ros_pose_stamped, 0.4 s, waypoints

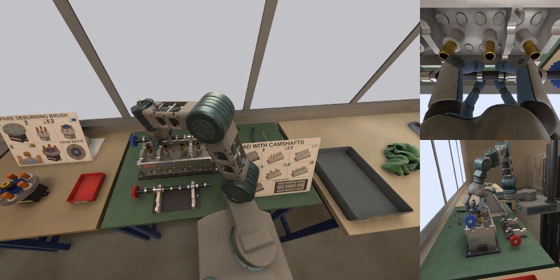R 532 341 195, 35 0 -94, 66 71 25, 37, tips 0 -29 155, 28 0 155, 0 27 155, -27 0 155. Base. Head -6 49. Camera 19 156 744, 66 -7 -75, -10 -99 0
pose: {position: {x: 0.5321, y: 0.3413, z: 0.1945}, orientation: {x: 0.377, y: 0.909, z: 0.068, w: 0.165}}
gripper: {position: 0.0369}
thumb: {thumb_x: 0.0000, thumb_y: -0.0289, thumb_z: 0.1546}
index: {index_x: 0.0283, index_y: 0.0000, index_z: 0.1555}
middle: {middle_x: 0.0000, middle_y: 0.0271, middle_z: 0.1553}
ring: {ring_x: -0.0269, ring_y: 0.0000, ring_z: 0.1551}
base: {forward: 0.0000, left: 0.0000, turn_left: 0.000}
head: {pan: -0.101, tilt: 0.850}

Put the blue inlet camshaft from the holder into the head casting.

pose: {position: {x: 0.5309, y: 0.3403, z: 0.1758}, orientation: {x: 0.377, y: 0.906, z: 0.078, w: 0.174}}
gripper: {position: 0.0222}
thumb: {thumb_x: 0.0000, thumb_y: -0.0087, thumb_z: 0.1454}
index: {index_x: -0.0096, index_y: 0.0010, index_z: 0.1315}
middle: {middle_x: 0.0020, middle_y: -0.0089, middle_z: 0.1323}
ring: {ring_x: 0.0081, ring_y: 0.0010, ring_z: 0.1331}
base: {forward: 0.0002, left: 0.0000, turn_left: 0.000}
head: {pan: -0.104, tilt: 0.850}
